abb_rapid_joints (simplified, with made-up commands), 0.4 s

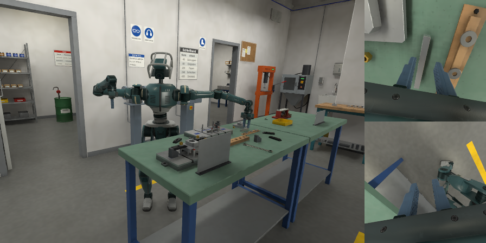R joints 120 84 -94 123 -72 110 118, 318 -362 223, 0 0 -100, -97 -24 0, 26. L joints 75 105 -95 52 -75 78 70, 149 782 42, 1 -1 -100, 83 56 0, 34. Torso joints 402. Base. Camera 1966 80 502, -97 6 -23, 6 100 3
T_ROB_R: MoveAbsJ [120.5,83.8,-94.2,122.6,-72.1,110.0,117.9], v10, fine, tool0;
T_ROB_R: g_MoveTo 26.2;
T_ROB_L: MoveAbsJ [75.3,104.7,-94.6,52.1,-74.6,77.7,69.8], v10, fine, tool0;
T_ROB_L: g_MoveTo 33.8;
Set_torso [401.6];
Set_base [0.0,0.0,0.0];

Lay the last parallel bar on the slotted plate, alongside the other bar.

T_ROB_L: MoveAbsJ [75.1,104.5,-95.1,52.0,-74.2,77.1,70.2], v10, fine, tool0;
